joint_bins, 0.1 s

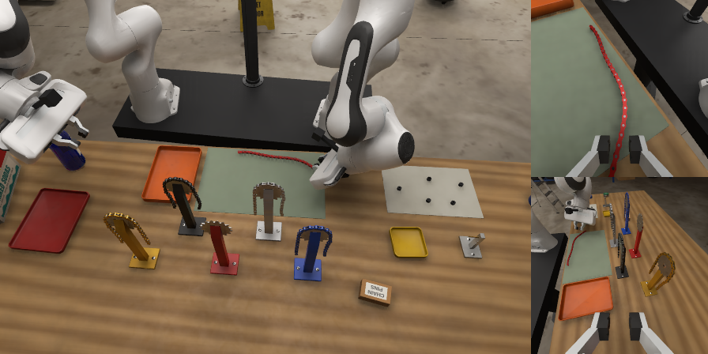R joints -123 23 124 133 43 57 77, 551 -258 286, 11 82 -57, 99 -14 0, 20. L joints -4 -5 -2 156 42 64 28, 367 291 49, -31 -63 -71, -90 44 0, 20. Camera 1008 233 857, -58 -9 -81, -14 99 -2

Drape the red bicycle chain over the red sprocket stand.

128 128 128 128 128 128 128 64 130 131 130 130 133 123 125 63
